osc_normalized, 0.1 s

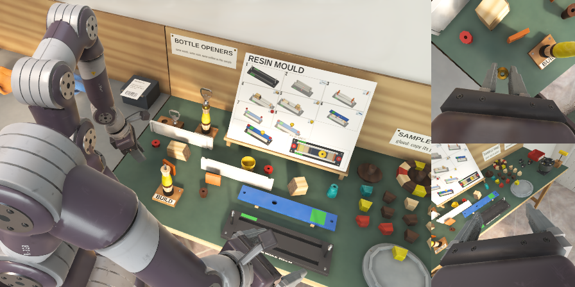R 381 -232 339, 81 18 -55, 24 -97 4, 94. L 230 339 88, 33 -4 -94, -13 -99 0, 27. Base. Camera 144 -449 961, 28 62 -73, 92 -39 2

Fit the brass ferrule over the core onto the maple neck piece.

[0.000, 0.000, 0.000, 0.000, 0.000, 0.000, -1.00, 0.016, -0.062, 0.053, 0.001, 0.006, -0.106, 0.99, 0.000, 0.000, 0.000]
